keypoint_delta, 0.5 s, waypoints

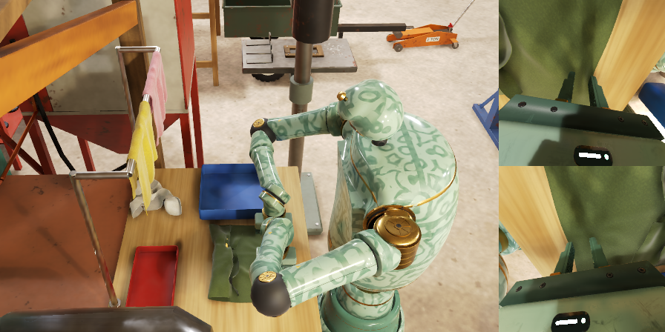R 73 1222 1003, 0 100 0, -100 0 -1, 30. L 75 1222 872, 0 100 0, 100 0 1, 26. Base. Camera 1235, 0 66 75, 100 0 0

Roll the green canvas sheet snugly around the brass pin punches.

R494502500483501500516501500 L494502500489501500513501501 B500500500
